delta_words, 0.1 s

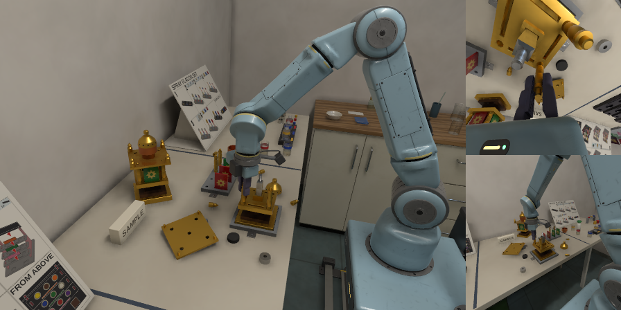R 49 471 701, 0 100 1, 49 0 -87, 12. Base. Camera 590, 2 46 89, 100 -3 0

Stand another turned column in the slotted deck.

R right 0 tipaway 0 close 12 B500500500
